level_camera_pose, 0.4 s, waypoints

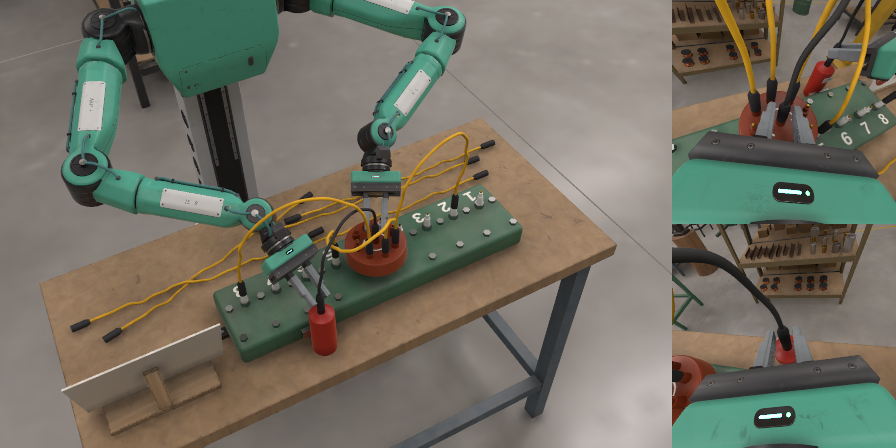R -95 1150 890, 57 49 -65, -75 0 -66, 25. L 31 1141 1075, -5 52 -85, -100 0 6, 25. Base. Camera 1320, -4 72 69, 100 5 0
R476787472557549435425500434025 L508785519495552415400500506025 B500500500

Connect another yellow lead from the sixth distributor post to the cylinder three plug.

R460782491549571450444482419025 L508779533494561421401507513025
